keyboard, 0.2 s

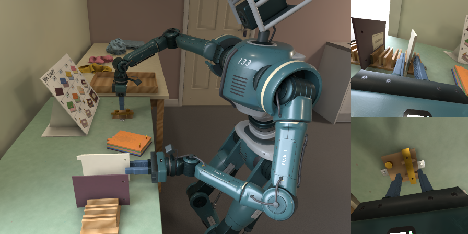R -242 542 1181, -1 100 0, 12 0 -99, 40. L -126 540 687, -99 0 -13, -13 0 99, 22. Base. Camera 604, 2 45 89, 100 -5 0

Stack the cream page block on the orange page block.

L> a5
